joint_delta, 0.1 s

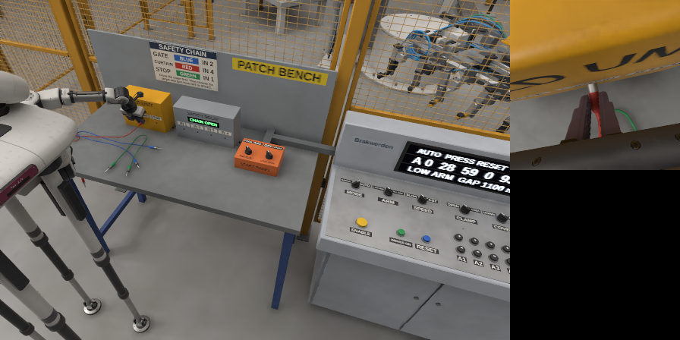R joints -57 105 92 112 -83 -70 -59, 785 6 972, 40 1 -92, 0 -100 -1, 13. Torso joints 641. Base. Camera -384 -934 1994, 69 18 -70, 29 -96 4

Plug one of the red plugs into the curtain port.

R499500500503500500498521
